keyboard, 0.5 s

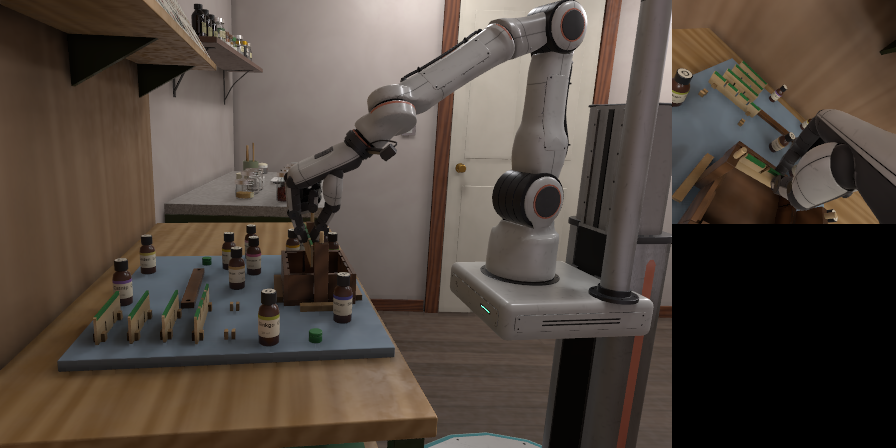R -51 224 954, -9 98 16, -99 -8 -7, 0, tips 22 56 176, 24 75 178, 9 64 89, -15 60 80, -31 59 72. Base. Camera 365, 1 21 98, 100 -2 0

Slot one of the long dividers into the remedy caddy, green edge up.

> a1 f10 i1 e1 j1
